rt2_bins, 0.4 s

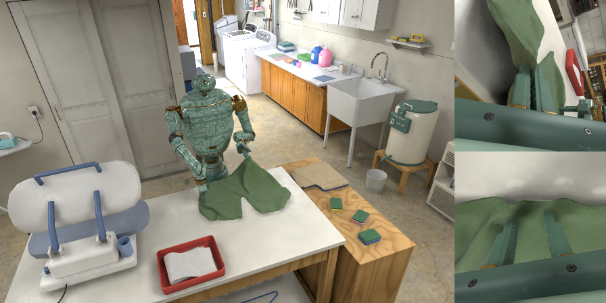R 644 -162 16, 7 -1 -100, -100 1 -7, 35. L 449 181 117, 94 -1 -33, 25 -64 73, 3. Base. Camera 2038 -257 1162, -84 16 -51, 23 97 -8

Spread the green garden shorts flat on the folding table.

0 128 128 128 128 128 128 175 130 106 147 173 131 112 255 128 128 128
